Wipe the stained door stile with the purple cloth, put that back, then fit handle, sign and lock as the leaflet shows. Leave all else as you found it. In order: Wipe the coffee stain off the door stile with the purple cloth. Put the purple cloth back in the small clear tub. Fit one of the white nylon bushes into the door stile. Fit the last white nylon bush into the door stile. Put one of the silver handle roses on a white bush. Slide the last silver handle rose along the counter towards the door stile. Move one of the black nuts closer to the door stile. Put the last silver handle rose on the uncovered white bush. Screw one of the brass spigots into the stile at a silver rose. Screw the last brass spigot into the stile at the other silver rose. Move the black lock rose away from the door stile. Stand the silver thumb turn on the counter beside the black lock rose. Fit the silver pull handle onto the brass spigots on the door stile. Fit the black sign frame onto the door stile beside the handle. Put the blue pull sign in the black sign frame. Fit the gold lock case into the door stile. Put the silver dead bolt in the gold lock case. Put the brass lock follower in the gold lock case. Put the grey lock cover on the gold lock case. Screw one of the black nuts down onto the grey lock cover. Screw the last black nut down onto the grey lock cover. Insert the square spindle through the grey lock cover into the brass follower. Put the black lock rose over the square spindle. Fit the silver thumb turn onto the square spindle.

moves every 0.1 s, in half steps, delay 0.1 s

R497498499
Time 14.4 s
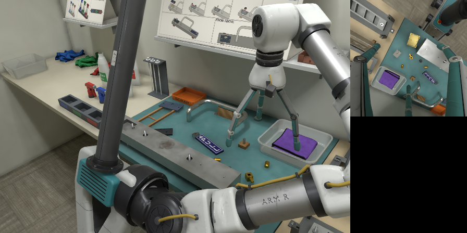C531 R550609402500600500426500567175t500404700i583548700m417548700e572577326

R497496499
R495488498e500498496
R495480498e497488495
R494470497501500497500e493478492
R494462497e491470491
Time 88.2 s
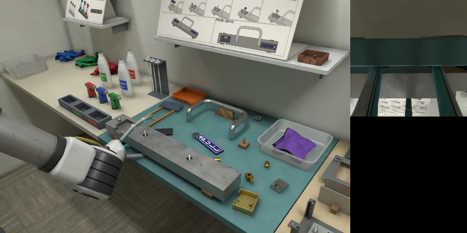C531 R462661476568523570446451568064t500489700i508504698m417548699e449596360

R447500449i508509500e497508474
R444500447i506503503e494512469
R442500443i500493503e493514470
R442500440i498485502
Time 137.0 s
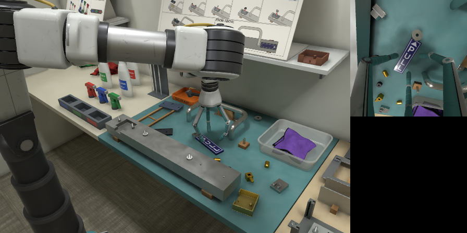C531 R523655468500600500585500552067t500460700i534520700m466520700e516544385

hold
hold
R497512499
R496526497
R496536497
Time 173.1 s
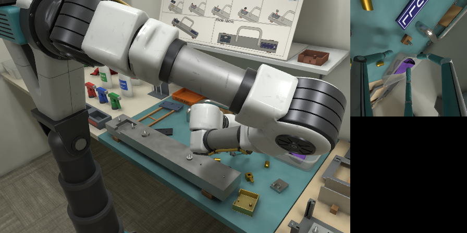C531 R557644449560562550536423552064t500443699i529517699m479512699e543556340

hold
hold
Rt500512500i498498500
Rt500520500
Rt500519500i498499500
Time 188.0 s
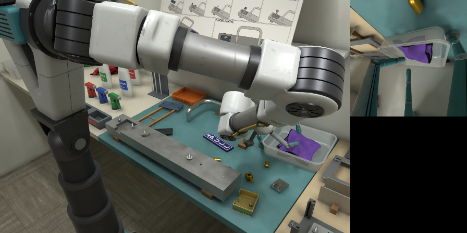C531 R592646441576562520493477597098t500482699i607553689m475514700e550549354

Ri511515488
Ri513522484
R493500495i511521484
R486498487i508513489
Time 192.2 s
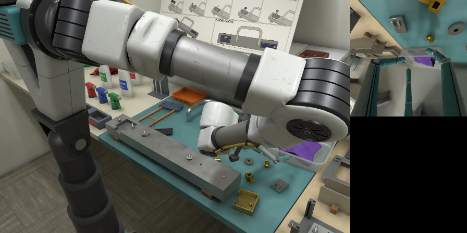C531 R576642421577562518493479598058t500482699i552530708m475514700e545547337

Ri489493498
Ri492495498
R497490506496498500500t500496500i534520492m504497500
R496480518488494500500i532519493
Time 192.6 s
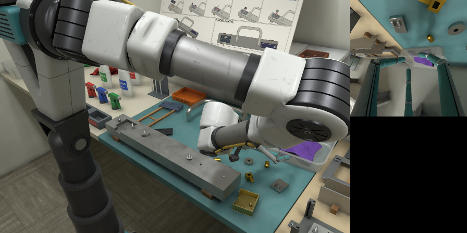C531 R576642421577562518493480598044t500482700i534519706m475514700e545547337

R500474546471486497500i519511494m504498500
R503478576449478498500i498498497m503499500
R505486605431468499500i492495499e538506628
R505490622421464502500i490495500e539500654
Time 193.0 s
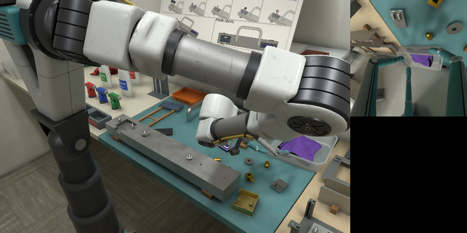C531 R577639428576564513485497599062t500478700i559534700m481511699e549548348

R504492628418460504500i489494500e531492670
R503492626417460507500i489494500e520486674
R502496624414460506500i490494500e506484679
R502498620413462504500i490494500e491484687
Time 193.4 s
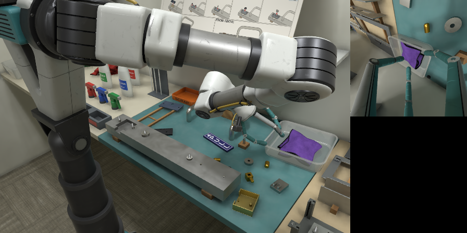C531 R578639448573568499463540584051t500478700i546527699m481511699e552547377

R500502616411464500500i490494500e472494691
R499506612412468498500i490494500e451506691
R506514611418470499500i490494500e436514679
R523524613428470503500i490494500e426522661
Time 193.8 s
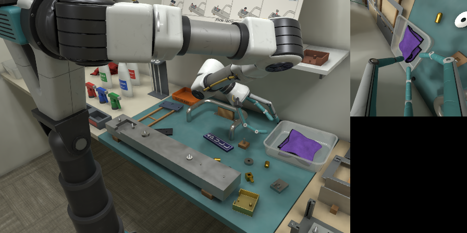C531 R579640463574565483451570551043t500478700i535520699m481511699e549546401

R547536607448472510500i490494500e432526621
R572546595477476517500t500501500i499500500m501499500e452528574
R585548577497482520500t500505498i496498498m507496498
R584546561511484519500t500499500i498499500m499500500
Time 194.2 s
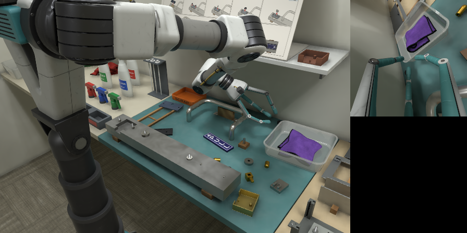C531 R587646483575561474441579516034t500479699i525514699m482510699e536551426

R567536543511488517500i497498500
R546524530510490510500t500497501i498499501m496502501
R526512515t500501500i499499500m501500500
R511506508504496503500t500506498i494497498m507496498
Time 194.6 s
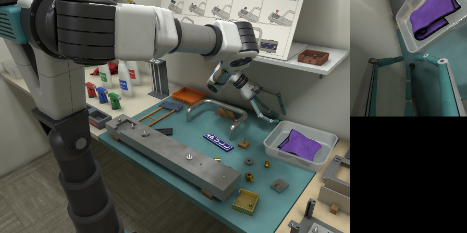C531 R597653490571568480434573516033t500478699i521512699m481511699e534554427

Rt500499500i498499500m500501500
Rt500498501
hold
hold
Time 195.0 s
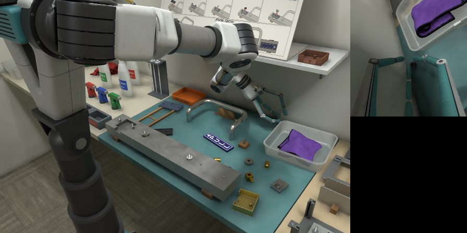C531 R598654491570569483433572516029t500479699i519511699m483510699e534555427

R504504507m499500500
R508510514
R509520516
R505526513
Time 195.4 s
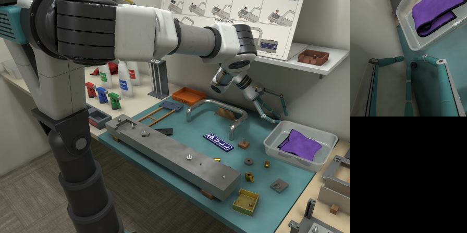C531 R600655493570569483433572516031t500478700i519511699m481511699e532557429

R501528506
R499526503502500499500
R497516499
hold
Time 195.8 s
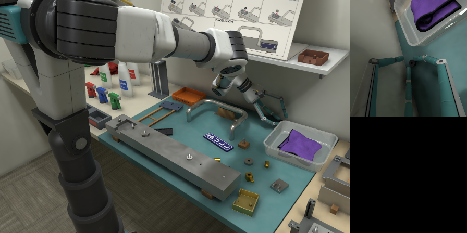C531 R600659494570569482433572516031t500478700i519511699m481511699e529561431

hold
hold
hold
R497498499i497498501m503498501
hold
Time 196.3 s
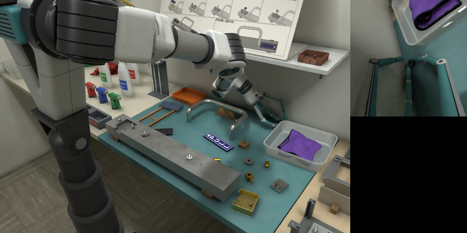C531 R600661494570569483433572517031t500478700i519511699m481511699e528561431

Ri496498501m504498501
Ri495497500m505497500
Ri494497499m506497499
Ri493496499m507496499
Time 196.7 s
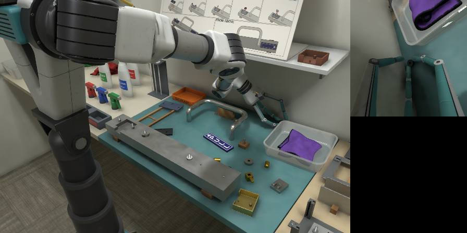C531 R600661494570569483433572517025t500478700i515508701m485508701e528562431

Ri492497498m508497498
Ri490498497m510497497
Ri489500497m511499497
Ri488501497m511500497
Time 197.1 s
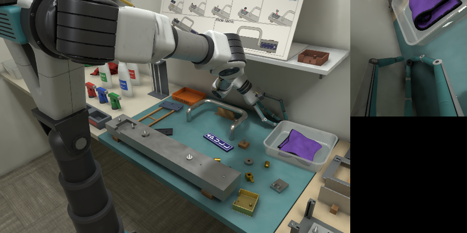C531 R600661494570569483433572517023t500478700i515506701m485507701e528562431

Rm512501497
hold
hold
R497482499
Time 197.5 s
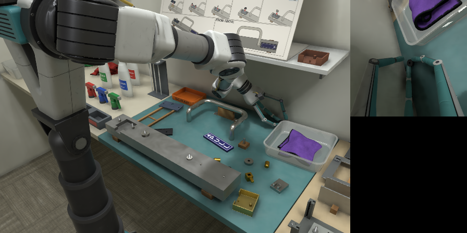C531 R600661494570569483433572517024t500478700i514508701m486509701e528562431

R497472499
R497470499
hold
hold
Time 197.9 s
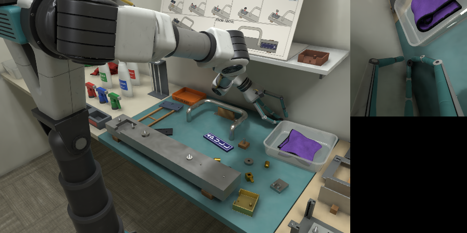C531 R600657494570569483433572517024t500478700i514508701m486509701e530559430

hold
hold
R480488488
R458478477501500497500e530470475
R428462460e548454458
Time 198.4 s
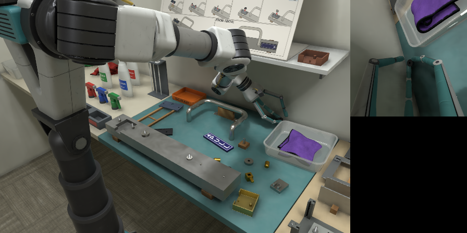C531 R598656493570569483433572517024t500478700i514508701m486509701e532557428

R406450444502500495500e552448449
R387442434501500493500e549454444
R379438432501500493500e541458450
R372440440501500493500e527468467
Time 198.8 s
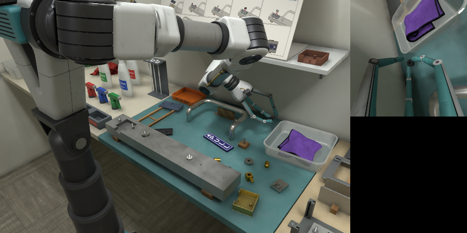C531 R582648483573567485435574517024t500478700i514508701m486509701e541549419

R368446454502502495500
R361456483501504497500
R357468510500506500500
R353478532501506502500
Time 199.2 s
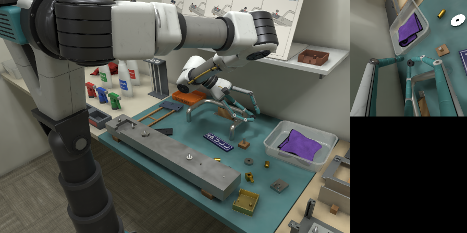C531 R560640479574566485437575519024t500478700i514508701m486509701e541547419

R353484544499508503500e447522574
R353490548494508501500e430520593
R358494552483510498500e403510619
R373508555464512488500e365524637
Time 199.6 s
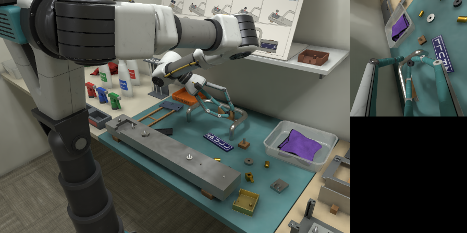C531 R536639486573566480437575519024t500478700i514508701m486509701e531550434

R390520553447514481500e325538643
R391538543449504482500e322544620
R382550530466490489500e349542582
R381564515498476501500
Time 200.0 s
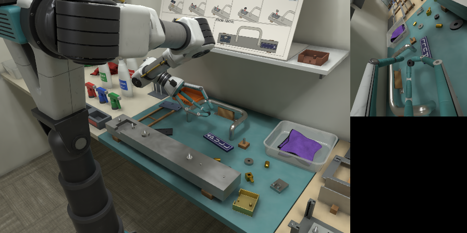C531 R521642492576552462444583502024t500478700i514508701m486509701e509555451

R390572503525468512500
R425562504539478522500
R464546508541496525500
R493524513533510523500
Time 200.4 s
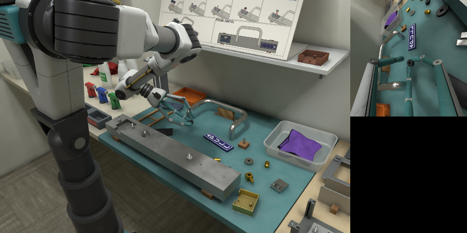C531 R505654494577560479439580503024t500478700i514508701m486509701e500559455

R504512511521512518500
hold
R500500504506504506500
hold
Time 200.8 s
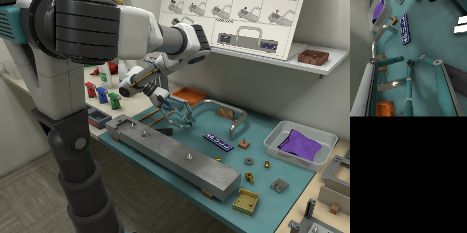C531 R505657496570569483433572516024t500478700i514508701m486509701e506559451

R498498501
hold
hold
R497506499
R497514499499500498500
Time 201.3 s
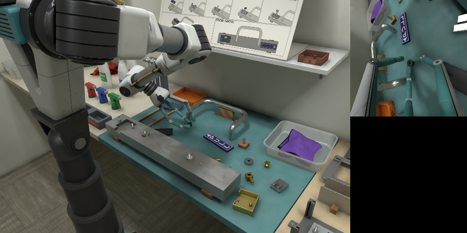C531 R505657497569570483432571517024t500478700i514508701m486509701e507559451

R497520499
R497518499
R497512499
hold
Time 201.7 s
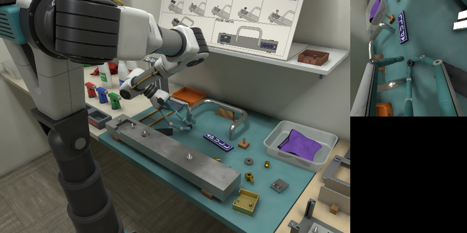C531 R505661496570569483433572517024t500478700i514508701m486509701e505561451

hold
hold
R498498501
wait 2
Rt500495500i505503500m495503500
hold
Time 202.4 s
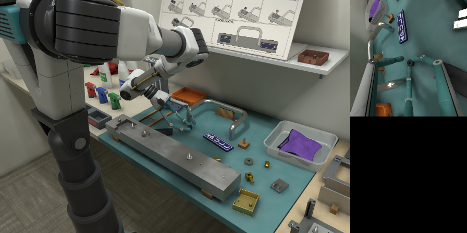C531 R505661497570569483433572517026t500477700i515508701m485510701e505562451

Ri504502499m496502499
Ri502501500m496502500
hold
Ri499500501m499501501
Rm501501502
Ri499499500m504500501
Rm505500501
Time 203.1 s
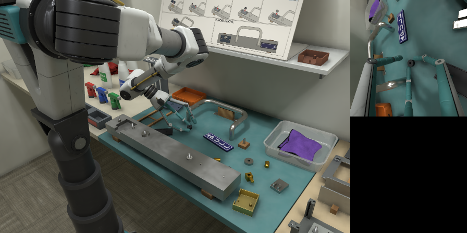C531 R505661497570569483433572517033t500473700i518510701m481511701e505562451

Rm504501500
Rm501502500
Rm497503499
hold
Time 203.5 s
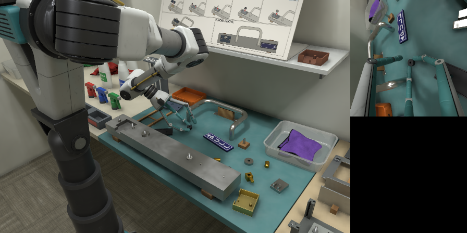C531 R505661497570569483433572517031t500473700i518510701m485510701e505562451

Rm496502499
Rm493502500
R497496499m493502501
Rm494502503
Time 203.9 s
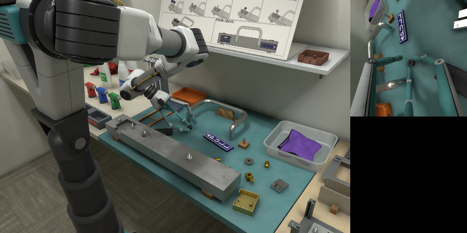C531 R505661497570569483433572517033t500473700i518510701m481512700e505562451

Rm498501503
Rm503501503
Rm507501502
Rm511501499
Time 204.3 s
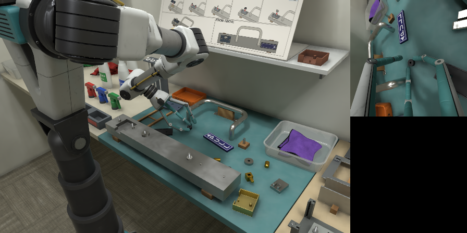C531 R505660497570569483433572517035t500473700i518510701m478511703e505561451

Rm511502497
Ri501501499m500505497
Ri501502498m491504497
Ri500504497m489500497
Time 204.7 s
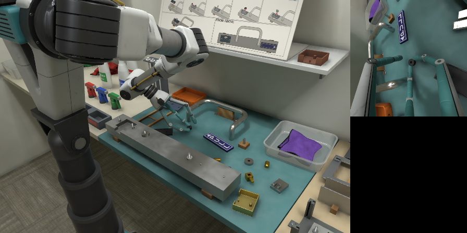C531 R505661496570569483433572517032t500473700i519510700m487513700e505561451

Ri500502499m487497497
Ri500500501m495497500
Rm502499502
Rm506500502
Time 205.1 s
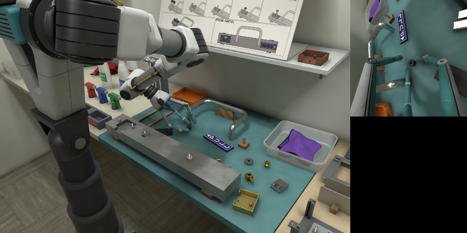C531 R505661496570569483433572517039t500473700i520512699m474511698e505561451

Rm505500501
Ri500499500m503500500
hold
hold
R488482495t500499500i505503500m495503500
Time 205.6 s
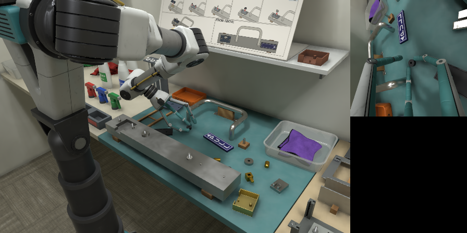C531 R505661497570569483433572517035t500473700i520511700m480511699e505561451

R483466486504502503500
R507446467510508506500
R542436448517516511500e601448447
R578442430525524516500e629444416
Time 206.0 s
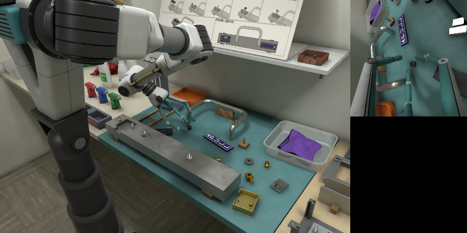C531 R504655494568571484432570520043t500472700i524514700m476514699e509559450

R599454419529528520500
R607464412529532523500
R610470410530532525500
R611470412527534524500
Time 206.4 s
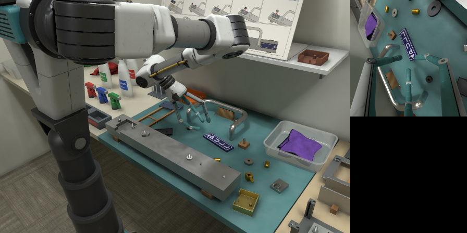C531 R519649481557581486429557541043t500472700i524514700m475514699e531551433

R611472412527534524500e594458330
R611470412524536523500
R610470410524536523500
R610472410522538524500
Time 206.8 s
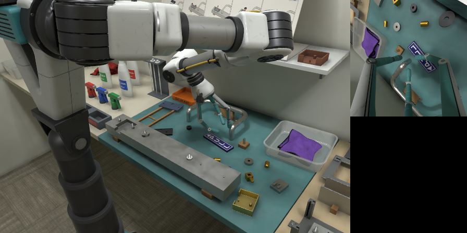C531 R537645467542590490432539562043t500472700i524514700m475514699e548544406

R611472412522538527500
R611472412519538526500e516462337
R611472412517538527500e505462349
R611472412516538525500e495468366
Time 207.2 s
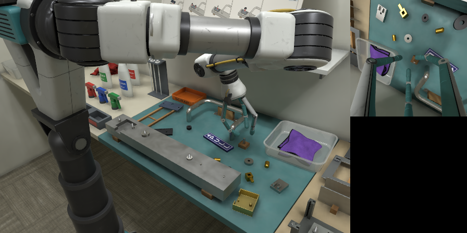C531 R555642452526596493443521580043t500472700i525514700m475514699e554539377

R611472412514540526500e489474379
R610474413513538527500e486476398
R605474418512538526500e486480419
R586478433510530522500e489486447
